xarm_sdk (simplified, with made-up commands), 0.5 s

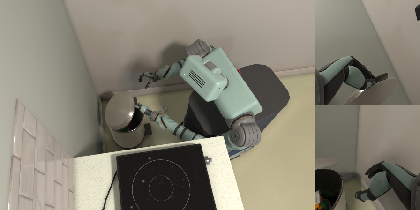R 403 -408 467, 55 16 -82, 25 -97 -1, 50, tips 13 8 104, 18 70 106, 4 71 105. L 503 -257 521, 31 -82 -49, -60 23 -77, 0, tips 13 -27 104, 18 -36 103, 3 -41 105. Camera 722 451 1976, -20 -40 -89, -91 41 2
right.set_servo_cartesian([402.7, -407.8, 466.8, -179.0, -34.8, 14.0])
right.set_gripper_position(525)
right.move_thumb(12.7, 8.3, 104.5)
right.move_index(17.7, 70.4, 105.6)
right.move_middle(3.5, 70.8, 105.1)
left.set_servo_cartesian([503.3, -257.4, 520.8, -122.6, -24.7, -144.5])
left.set_gripper_position(0)
left.move_thumb(12.8, -27.2, 104.3)
left.move_index(17.7, -36.0, 103.3)
left.move_middle(3.3, -40.8, 104.6)

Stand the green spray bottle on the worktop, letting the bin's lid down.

right.set_servo_cartesian([419.1, -393.9, 457.2, -176.2, -33.7, 10.7])
right.move_thumb(12.4, 8.2, 104.6)
right.move_index(17.7, 70.6, 105.6)
right.move_middle(3.5, 70.1, 104.8)
left.set_servo_cartesian([534.8, -265.7, 554.4, -121.8, -27.7, -143.8])
left.move_thumb(15.9, -38.8, 101.3)
left.move_index(17.2, -34.2, 102.3)
left.move_middle(4.3, -34.8, 101.6)
